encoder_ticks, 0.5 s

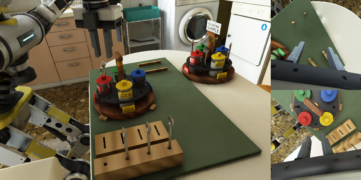R joints 134 37 -111 104 -53 90 -8, 381 -139 227, -3 2 -100, 93 -36 -4, 26. L joints 131 49 -119 114 -64 83 22, 386 203 154, 0 0 -100, 57 82 0, 59. Torso joints 263. Base. Camera 464 -627 400, -1 85 -53, 100 -5 -8
3573,2472,790,3237,1447,3070,1953,26,3543,2600,692,3344,1314,2997,2302,59,263,0,0,2048

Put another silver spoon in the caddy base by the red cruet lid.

3541,2673,757,3217,1312,3149,1569,31,3542,2600,691,3344,1313,2997,2302,59,263,0,0,2048
